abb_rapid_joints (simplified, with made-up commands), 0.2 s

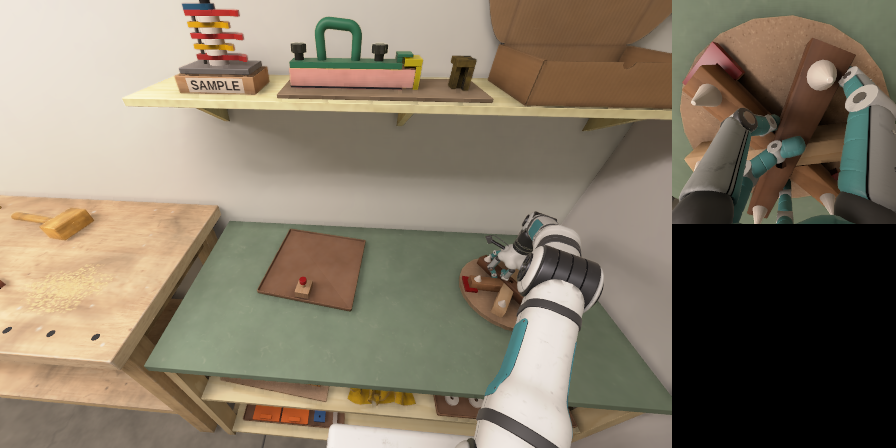R joints 31 66 50 3 65 67, 683 -355 55, 1 5 -100, -16 -99 -5, 143, tips 0 -19 146, 85 -22 146, 74 101 122, -53 78 144, 14 4 120. Torso joints 781. Base. Camera 28 191 831, 76 6 -65, 8 -100 0
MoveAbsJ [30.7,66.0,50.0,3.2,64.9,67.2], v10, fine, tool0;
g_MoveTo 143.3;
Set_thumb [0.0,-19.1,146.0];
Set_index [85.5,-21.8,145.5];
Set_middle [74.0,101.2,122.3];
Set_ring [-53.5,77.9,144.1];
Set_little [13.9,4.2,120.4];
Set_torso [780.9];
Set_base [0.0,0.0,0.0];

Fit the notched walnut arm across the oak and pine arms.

MoveAbsJ [30.8,66.7,49.9,3.5,64.3,67.0], v40, fine, tool0;
g_MoveTo 128.7;
Set_thumb [0.0,-17.1,147.0];
Set_index [80.3,-29.2,146.6];
Set_middle [73.5,100.7,123.0];
Set_ring [-55.1,70.0,146.0];
Set_little [13.8,3.7,121.0];
Set_base [-0.1,0.1,0.0];
